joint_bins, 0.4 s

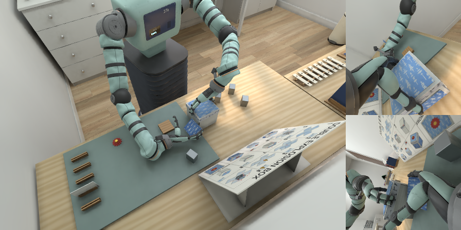R joints 36 28 -5 51 152 -103 53, 526 -194 87, -38 87 30, 78 48 -41, 81, tips 13 -29 92, 18 107 92, 3 110 91. L joints 74 14 -51 63 110 -84 -24, 509 -96 95, -1 0 -100, 17 98 0, 81, tips 13 23 96, 18 -101 97, 3 -101 98. Torso joints 239. Base. Camera 850 -494 740, -49 34 -80, 63 77 -7

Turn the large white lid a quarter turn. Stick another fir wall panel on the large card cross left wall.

137 123 142 115 121 115 135 255 128 128 128 128 128 128 128 128 128 128 128 128 128 128 128 128 255 128 128 128 128 128 128 128 128 128 128 128 128 128
